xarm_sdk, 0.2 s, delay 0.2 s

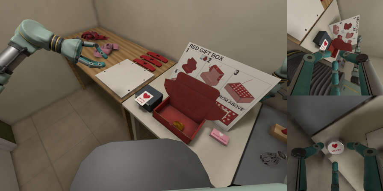R 496 -665 43, 6 -1 -100, 30 95 1, 68, tips 0 -42 147, 37 21 146, -37 21 147. L 559 147 275, 4 -87 -50, 50 -41 76, 27, tips 0 22 147, 18 -11 146, -18 -11 146. Base. Camera 104 -6 560, 65 -4 -76, -6 -100 0
right.set_servo_cartesian([496.3, -665.3, 42.8, 179.6, 3.5, 162.3])
right.set_gripper_position(408)
right.move_thumb(0.0, -41.7, 146.7)
right.move_index(36.7, 21.2, 146.2)
right.move_middle(-36.6, 21.2, 146.5)
left.set_servo_cartesian([559.3, 147.0, 275.1, 123.3, 24.7, 18.1])
left.set_gripper_position(160)
left.move_thumb(0.0, 21.5, 146.6)
left.move_index(18.4, -10.8, 146.2)
left.move_middle(-18.4, -10.7, 146.1)
base.move(0.0, 0.0, 0.0)

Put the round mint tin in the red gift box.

right.set_servo_cartesian([496.6, -665.9, 17.8, 179.7, 3.6, 162.3])
right.set_gripper_position(411)
right.move_index(36.9, 20.7, 146.3)
right.move_middle(-36.8, 21.5, 146.6)
left.set_servo_cartesian([559.0, 146.9, 275.3, 123.1, 24.6, 18.0])
left.set_gripper_position(161)
left.move_index(18.6, -11.0, 146.3)
left.move_middle(-18.6, -11.0, 146.2)
base.move(0.0, 0.1, 0.0)
